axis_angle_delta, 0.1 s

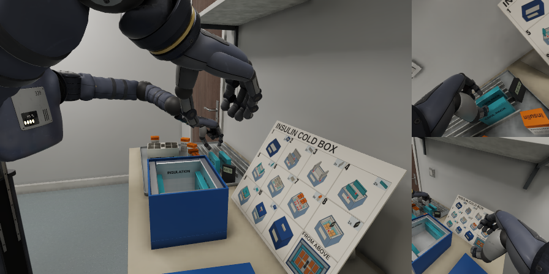R 685 -309 370, -5 47 -88, 78 57 26, 44, tips 15 17 124, 21 76 125, 4 76 125, -13 76 121, -27 79 109. L 634 286 129, 25 11 -96, -88 -38 -28, 16, tips 15 -25 124, 15 -69 125, 6 -43 74, -10 -40 66, -22 -39 60. Base. Camera 723 -671 435, -12 95 -27, 99 13 2

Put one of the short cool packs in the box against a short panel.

right position: 0.0 -0.1 0.0; rotation: 0.38 -0.55 0.74 0.1; gripper: 4.3; thumb: 0.0 0.0 -0.1; middle: 0.0 -0.1 0.0; ring: 0.0 0.0 0.0; little: 0.0 0.0 0.0
left position: 0.2 0.4 -1.6; rotation: 0.18 -0.94 0.28 0.9; gripper: 1.6; thumb: 0.0 0.0 0.0; index: -0.1 0.0 0.0; middle: 0.0 0.0 0.0; ring: 0.0 0.0 -0.1; little: 0.0 0.0 0.0
base: 0.0 0.0 0.0
